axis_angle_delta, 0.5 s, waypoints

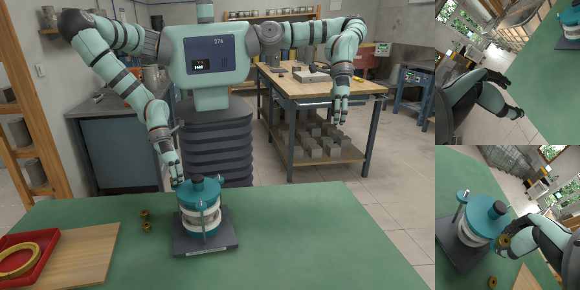R 433 -171 174, 1 1 -100, 97 24 1, 24, tips 13 20 105, 20 56 105, 5 56 105. L 421 312 301, 0 0 -100, -94 33 0, 56, tips 13 -5 105, 21 -73 106, 6 -73 105. Base. Camera 1098 -127 574, -90 11 -42, 16 99 -7

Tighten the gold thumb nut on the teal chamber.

right position: -0.3 0.0 0.0; rotation: -0.02 0.02 -1.00 35.5; gripper: 0.7; thumb: 0.4 2.3 -0.6; index: -0.1 -0.9 -0.3; middle: 0.0 -0.8 -0.3
left position: 0.1 0.0 0.0; gripper: 5.6; thumb: 0.0 0.0 0.0; index: 0.0 0.0 0.0; middle: 0.0 0.0 0.0
base: 0.0 0.0 0.0
